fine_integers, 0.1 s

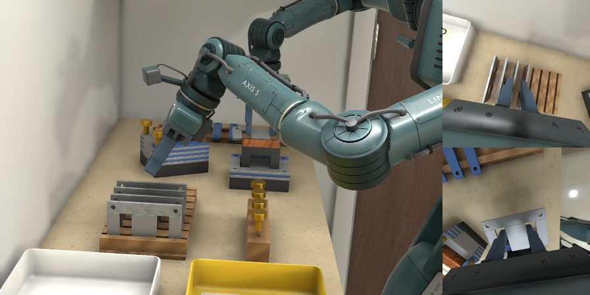R 328 -381 82, 0 0 -100, -99 14 0, 40. L 579 -29 132, 49 -9 -87, -17 -99 0, 17. Base. Camera 646 1118 553, -15 -94 -32, -99 14 5
32830,-38087,8151,20568,-23707,-59,3971,57866,-2886,13158,29813,-2513,7972,1693,0,0,0

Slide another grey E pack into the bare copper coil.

32764,-38345,6605,20160,-24013,62,2736,57824,-2864,13152,29797,-2512,7965,1693,9,-1,3
